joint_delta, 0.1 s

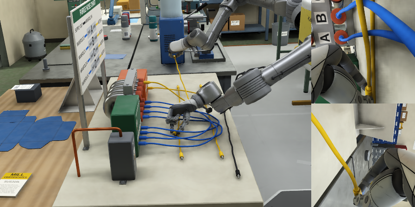R joints 84 76 -122 104 15 -64 69, 678 -551 144, 9 -78 -61, 100 8 4, 1, tips 16 38 135, 18 61 136, 7 49 68, -11 47 60. L joints 62 33 -96 92 5 -90 58, 699 168 16, 32 76 -57, -93 36 -4, 6, tips 15 -31 135, 18 -58 136, 7 -47 80, -11 -44 72. Torso joints 765. Base. Camera 702 1628 724, 4 -93 -37, -100 -2 -5

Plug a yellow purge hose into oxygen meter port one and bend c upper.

R501499500499501500499499t495517495i502485494m500500500r500500500 L497501497496495507506494t502481495i503514494m500500498r500500498 B500500500
